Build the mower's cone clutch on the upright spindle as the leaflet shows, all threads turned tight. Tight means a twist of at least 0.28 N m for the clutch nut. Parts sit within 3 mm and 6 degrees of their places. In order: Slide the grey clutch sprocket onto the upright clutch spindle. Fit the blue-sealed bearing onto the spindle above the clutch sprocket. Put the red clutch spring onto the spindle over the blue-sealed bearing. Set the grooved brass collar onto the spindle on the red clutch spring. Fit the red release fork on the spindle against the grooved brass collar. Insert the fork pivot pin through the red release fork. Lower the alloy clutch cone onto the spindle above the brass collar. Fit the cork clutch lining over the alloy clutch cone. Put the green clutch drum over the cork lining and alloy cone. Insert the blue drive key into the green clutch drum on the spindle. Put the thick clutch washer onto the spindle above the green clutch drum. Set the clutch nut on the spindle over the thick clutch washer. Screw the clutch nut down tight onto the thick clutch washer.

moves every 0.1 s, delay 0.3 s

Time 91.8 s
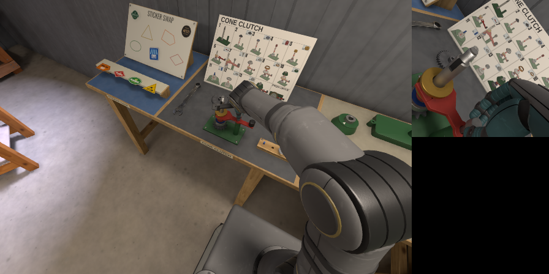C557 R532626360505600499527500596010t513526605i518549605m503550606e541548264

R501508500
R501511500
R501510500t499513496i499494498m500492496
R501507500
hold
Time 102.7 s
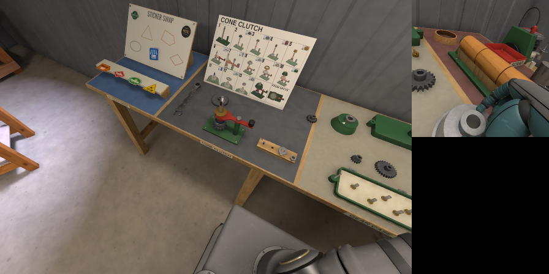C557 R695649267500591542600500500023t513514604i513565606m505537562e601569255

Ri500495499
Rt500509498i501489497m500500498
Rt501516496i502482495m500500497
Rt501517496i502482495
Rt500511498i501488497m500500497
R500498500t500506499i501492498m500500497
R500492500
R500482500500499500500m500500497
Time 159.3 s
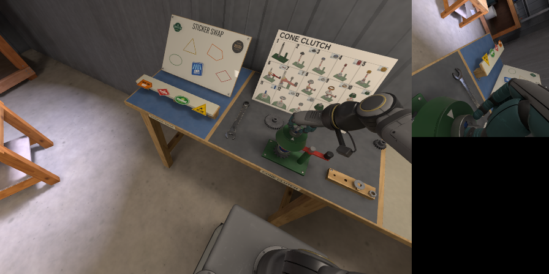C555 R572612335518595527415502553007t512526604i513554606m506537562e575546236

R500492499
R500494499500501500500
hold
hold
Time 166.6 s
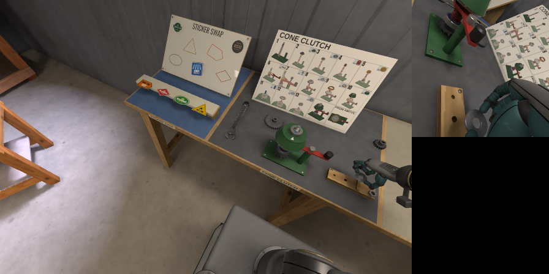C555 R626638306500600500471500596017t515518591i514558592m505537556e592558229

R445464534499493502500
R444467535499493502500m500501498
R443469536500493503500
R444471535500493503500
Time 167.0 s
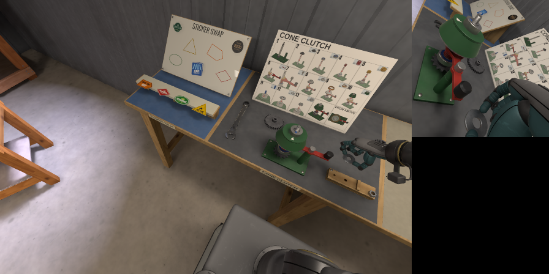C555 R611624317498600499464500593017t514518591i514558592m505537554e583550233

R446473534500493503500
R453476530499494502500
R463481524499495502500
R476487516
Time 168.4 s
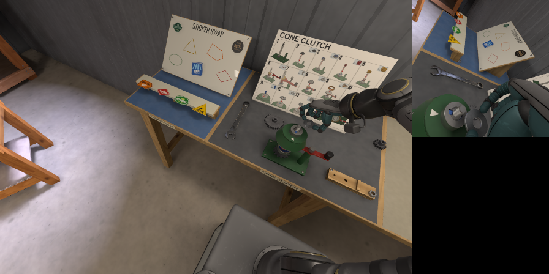C557 R578611336494600497451500587018t514518591i514558592m505538553e573548243

R492508500
R497508500
R499509500
R500509500
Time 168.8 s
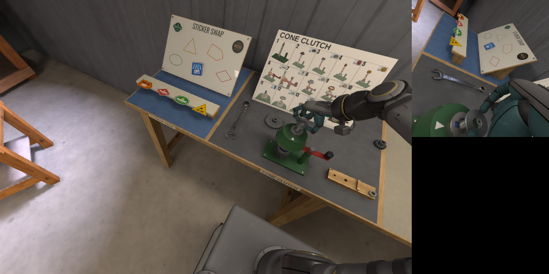C557 R574612336494600498451499587018t514518591i514558592m505538553e570547243

R500511500
R500511500
R500508500
hold
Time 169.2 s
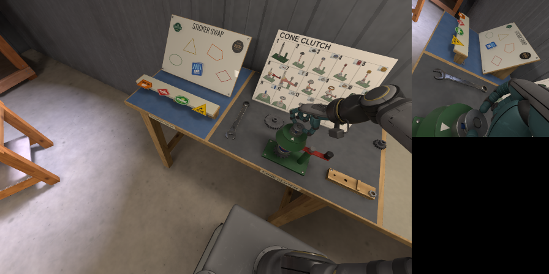C555 R574612337494600498452499588018t514518591i514558592m505538553e571544244

hold
hold
Rt500503499i501495498
Rt500501499i500498499
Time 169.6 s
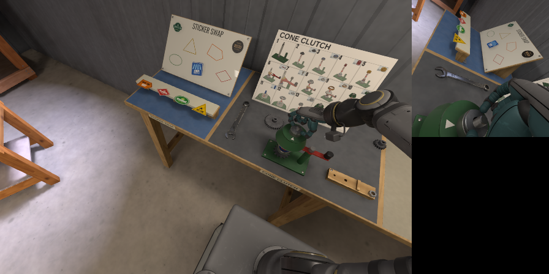C555 R574615337494600498452499588018t514518591i514558592m505538553e572545244

Rt500499500i500501500
Rt500498500i500502500
Rt500497500i500503500
Rt499495500i499506500m500499502
Rt499494500i499508499m500500505
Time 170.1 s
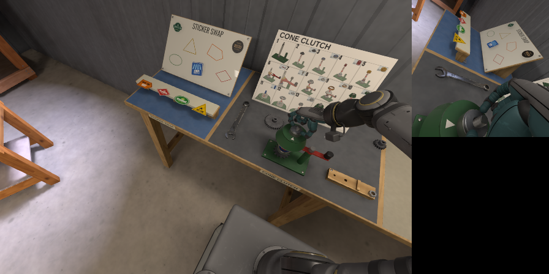C555 R574615337494600498452499588018t514518591i514558592m505538553e572545244

Rm500500505
Rt499498499m500500505
Rm500500504
Rm500499504
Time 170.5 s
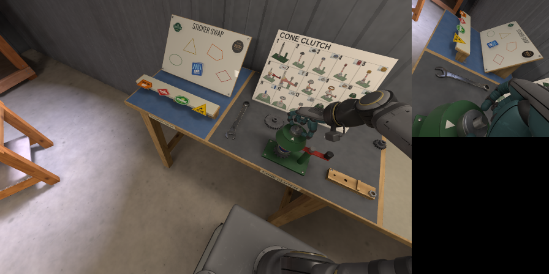C557 R572618336494600498451499587025t513513591i514564592m505537554e572548243

Rm500499503
R501499500
R501495500m500500501
R502490500500501499500
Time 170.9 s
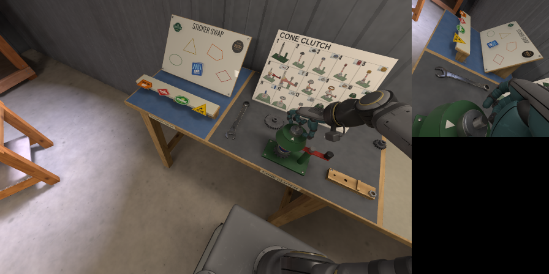C557 R572618336494600498451499587029t513511590i513568591m505537560e572548243

R507488500500505499500
R515489498500509499500
R530496494501514499500
R544503488501517499500
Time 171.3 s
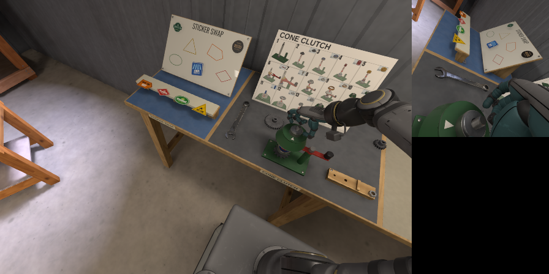C555 R574614337494600498452499588028t513511590i513568591m505537562e572545244

R555512479501518499500
R560518472500518499500
R560523466500517498500
R559526462500517498500e510504483
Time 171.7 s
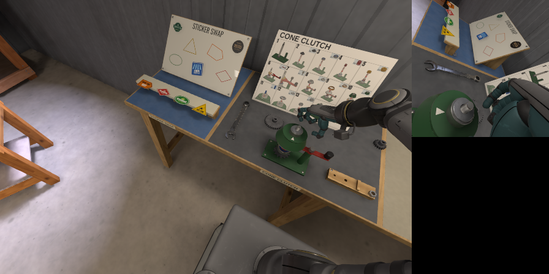C557 R580615334495600499462499593028t513511590i513568591m505537562e568546241

R557527460500517498500
R557527459500517499500
R557527459499517499500
R557528459499517498500
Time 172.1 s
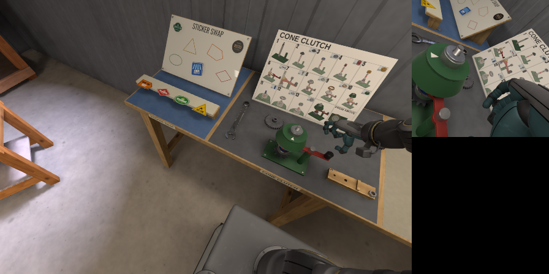C555 R601619325497600500483499599028t512511590i513568591m505537562e570544238

R557528459499516498500
R556528459499516498500
R554527461499516498500
R550525463499515498500
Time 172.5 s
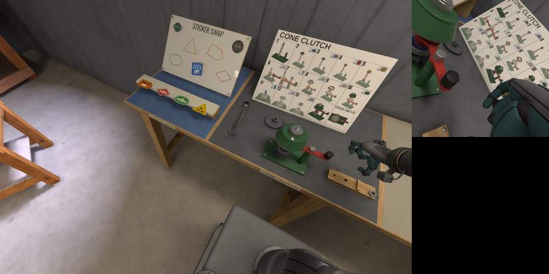C555 R617626313497600501500499600028t512511590i513568591m505537562e575546232

R540521470500512499500
R530516477500509499500
R517509487
R508504494
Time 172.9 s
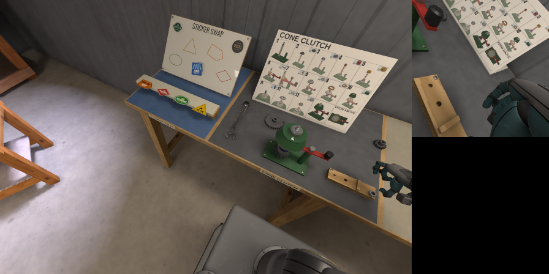C555 R636636298500600500520500598028t512511590i513568591m505537562e582551228

hold
R501500500
hold
hold
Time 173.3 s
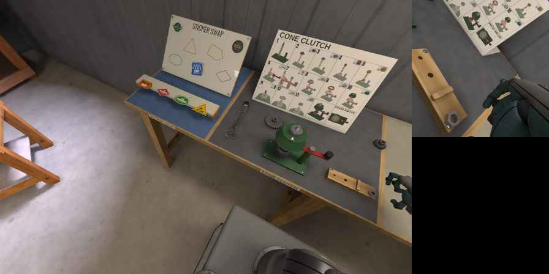C555 R644640292500600501528499596028t512511590i513568591m505537562e585553226

R496508504t501505500i500495500
R492517508
R490524509499501500500i500495500
R490527508t501503500i501496500
R493525506
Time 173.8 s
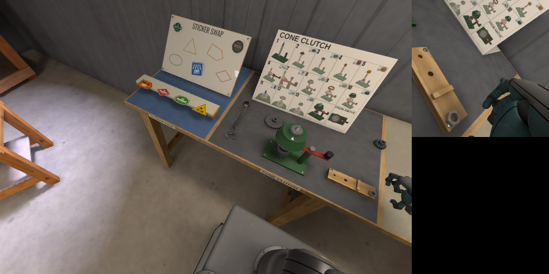C555 R643642292500600500528499596026t513513590i513566591m505537562e586554226

R495521503i500498500
R498513502t500501500
Rt499499500i500498500
Rt500501500i500501500
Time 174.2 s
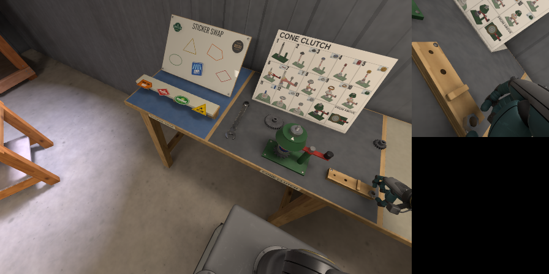C555 R641650295500600500529500596019t514517590i514561591m505537562e589556227

Ri500501500
Ri500501500
hold
Rt501505500i501495500
hold
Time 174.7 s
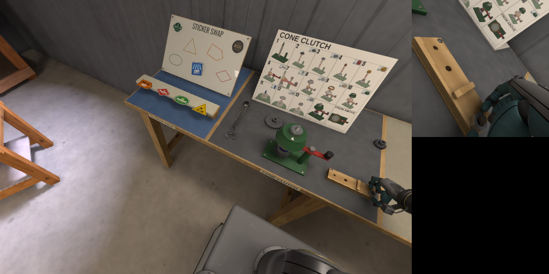C555 R640652295501600500529500596018t514518590i514561591m505537562e591557227

Ri500495500
Rt500502500i500495500
Rt500501500i500495500
Rt500501500i501495500
Rt500503500i501495500
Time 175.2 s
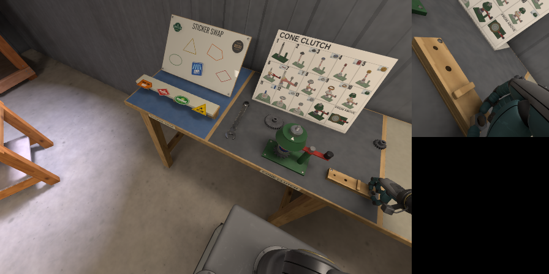C555 R640652295501600500529500596011t515523591i514556592m505537562e591557227

Rt500500499i500499499
Rt500502498i500498498m500500499
Rt500504498i500496497m500500497
R500497500500499500500t500505498i501495498
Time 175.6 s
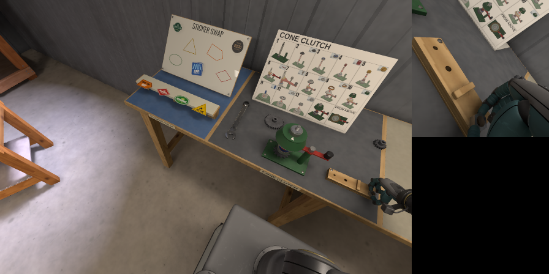C555 R640652295501600500529500596008t515523591i515552592m505537562e591557227

R500492500t500506499i501494498m500500497
R497485502500496500500m500500497
R493478506500491500500t501506498i501493497
R485472511500486500500m500500497
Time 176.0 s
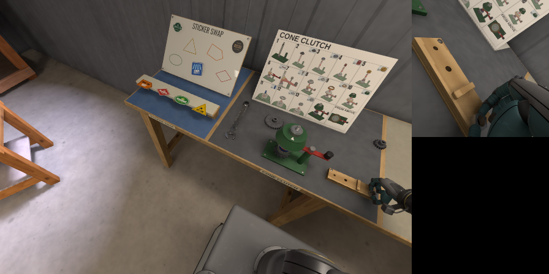C555 R640652295501600500528500596007t515524590i515552591m505537560e591557227

R475467518500481500500
R466464523500478500500
R459463527500477501500m500500498
R454464530500477501500
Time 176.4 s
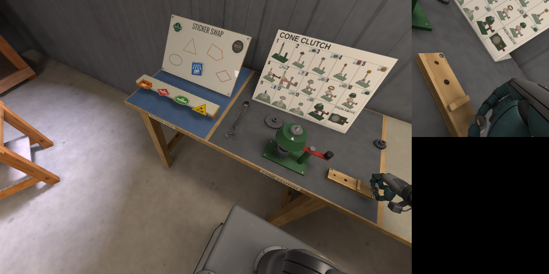C555 R637645297501600500518500598007t515524590i515552592m505537556e588555227

R451466531500477500500
R449468531500476500500m500501498
R448469531500476500500
R448469531500476501500
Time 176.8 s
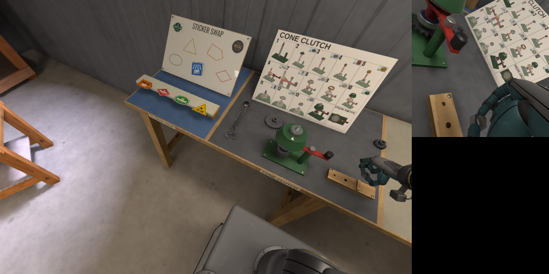C555 R624633306501600500493500600007t515524590i515552592m505537554e582551229

R448469532500477500500
R447470532500477500500
R447471533500477500500
R448472532500478501500
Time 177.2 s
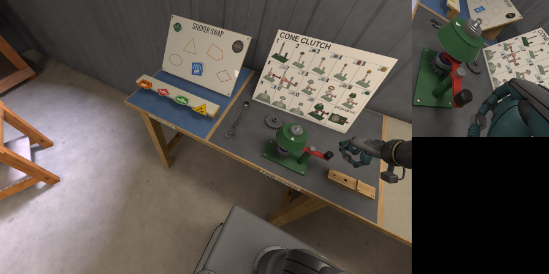C555 R608623317501600500466500594008t515524590i515552592m505538553e578548232

R452475531500479501500
R459479527500482501500
R468484522500486500500
R479489515500491500500
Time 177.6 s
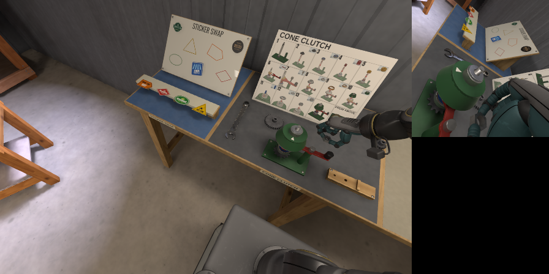C555 R591613327501600500444501583008t515524590i515552592m505538553e576546237

hold
hold
hold
hold
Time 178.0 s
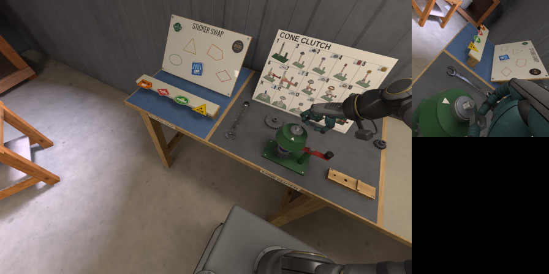C557 R579611333502600500431501572008t515524590i515552592m505538553e578550242

R492502503500500501500
R484504505
R482506506
R485508505500499501500
R492509503
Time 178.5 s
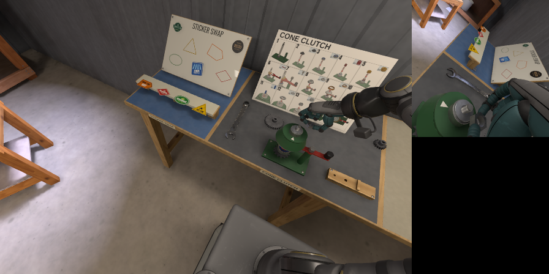C555 R579608335501600500431501573008t515524590i515552592m505538553e578548244

R497508501
R500508500
R500508500
hold
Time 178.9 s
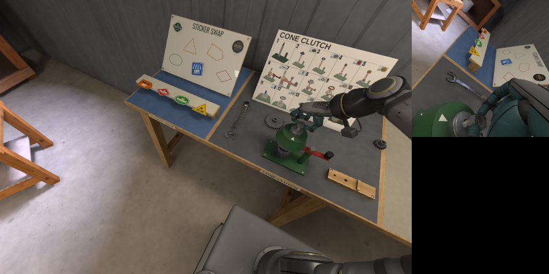C557 R573613336500600500429500571008t515524590i515552592m505538553e578551244

hold
hold
R500500500500515500500t499507497i501493497
R500500500500531500500i501492496
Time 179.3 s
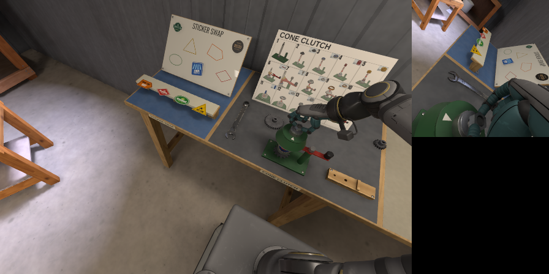C555 R574613337500600500431500572008t515524591i515552591m505538553e579548245

R500500500500544500500e448480484
R501502500500551500500e454485483
R501502500500553500500t501508497e466490482
R501502500500553500500
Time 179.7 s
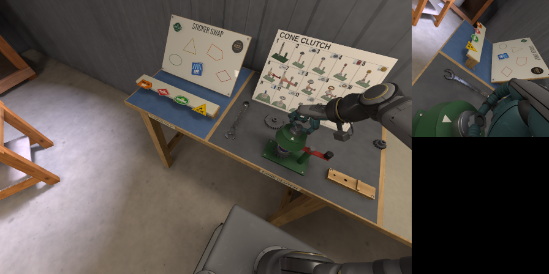C555 R574613337500600500440500580008t515524591i515552592m505538553e574546244

R500501499500552500500
R500501499501551500500
R500501499501548500500
R500500500501535500500
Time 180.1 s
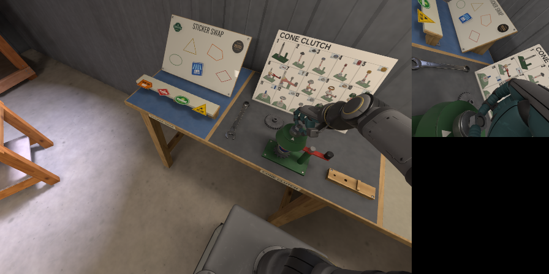C557 R573616336500600500493500600008t514524591i515552592m505538553e561545237

R500500500501520500500
hold
hold
hold
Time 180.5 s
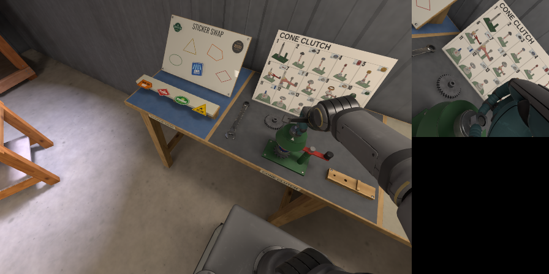C557 R572616335500600500540500592007t514525590i515553592m505538553e555544237

hold
hold
R500500500499514500500
R500500499499530500500
R500501499499547500500
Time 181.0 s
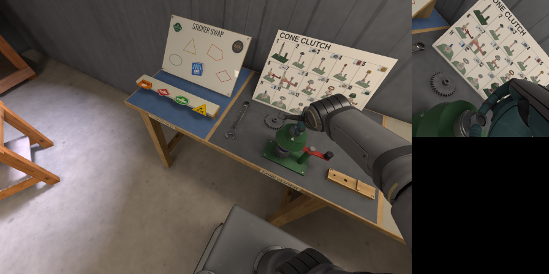C555 R574613336500600501552499585007t514525590i515553592m505538553e554541239

R500501499500557499500
R501501499500563499500e463506544
R501501499500566499500e446514551
R500498499500567498500
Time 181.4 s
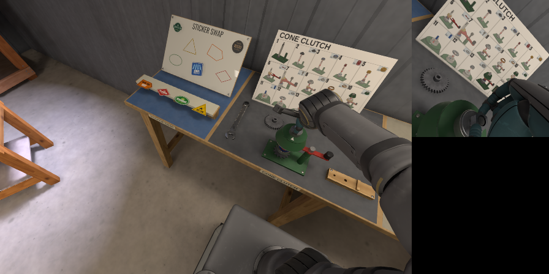C555 R574613336499600500572501569007t514525590i515553592m505538553e553541242

R499496499500568498500
R499497499500567498500
R499498499500565499500e477538557
R499498499500559500500
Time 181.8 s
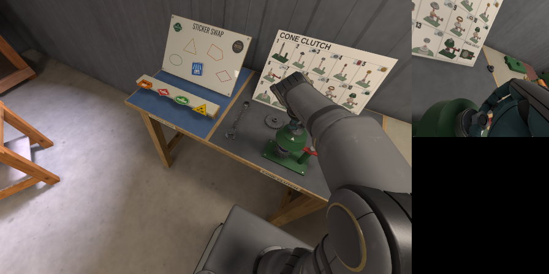C557 R573617335499600500600501507007t514525590i515551590m505538553e539547256

R499499499500551500500
R499499499500534500500
R500499499499518500500
hold
